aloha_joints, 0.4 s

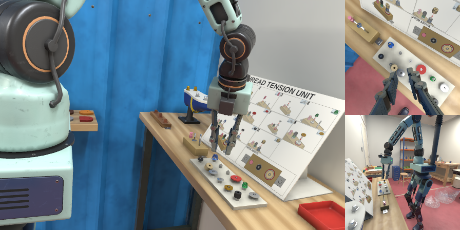R joints -42 31 -35 121 63 34 85, 485 163 107, 20 27 -94, 80 -59 0, 25. Torso joints 423. Base. Camera 84 -463 372, 36 90 -27, 93 -33 12
[-0.730, 0.538, -0.610, 2.107, 1.102, 0.589, 1.488, 0.18, 0.423, 0.000, 0.000, 0.000]

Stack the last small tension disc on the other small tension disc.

[-0.611, 0.608, -0.522, 2.148, 1.272, 0.521, 1.301, 0.18, 0.423, 0.000, 0.000, 0.000]
